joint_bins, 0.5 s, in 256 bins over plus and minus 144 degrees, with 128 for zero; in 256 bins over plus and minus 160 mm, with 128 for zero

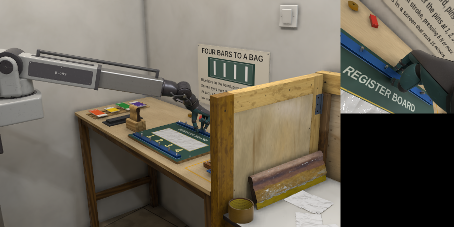R joints 27 77 250 18 -47 -35, 783 -309 27, -6 -2 -100, 100 -2 -6, 16, tips 14 30 122, 24 62 123, 6 62 123, -8 28 64, -17 31 56. Torso joints 704. Base. Camera -300 -1673 645, 53 79 -29, 82 -57 -4

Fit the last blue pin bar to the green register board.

128 128 128 128 128 128 59 126 106 136 130 142 131 128 140 133 128 128 129 129 128 127 128 128 128 128
